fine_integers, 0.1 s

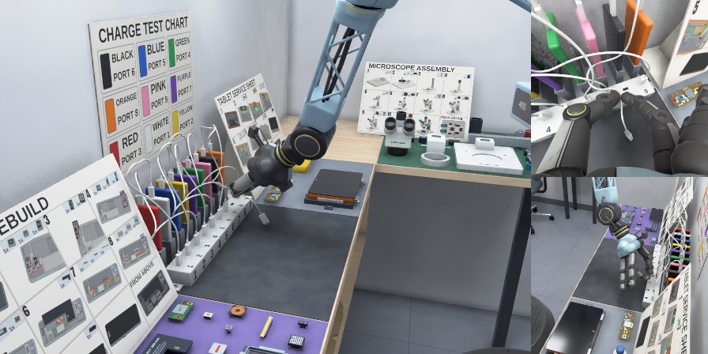R 786 -101 93, 60 -45 -66, -59 -80 0, 0, tips 0 -11 176, 30 125 157, 0 12 178, -30 125 157. Base. Camera 640 1054 574, 7 -93 -36, -100 -8 1
78596,-10067,9259,25151,-8273,11386,0,0,-1061,17627,3034,12460,15675,0,1232,17795,-3034,12519,15658,0,0,0

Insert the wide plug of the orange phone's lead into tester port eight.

78602,-11438,8685,24888,-9318,10524,0,0,-666,17477,3034,12545,15675,0,878,17702,-3034,12518,15672,-4,2,-2
